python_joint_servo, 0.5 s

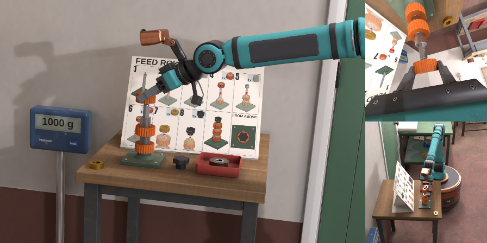R joints -12 9 94 -1 22 1, 906 184 192, 80 17 -58, -21 98 0, 55. Base. Camera -6 1515 528, 49 -83 -24, -85 -52 6
arm.servo_j([-0.215, 0.152, 1.640, -0.014, 0.389, 0.020])
arm.gripper.move(0.055)
base.move(0.000, 0.000, 0.000)

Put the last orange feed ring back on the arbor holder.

arm.servo_j([-0.215, 0.156, 1.664, -0.013, 0.362, 0.019])
arm.gripper.move(0.045)
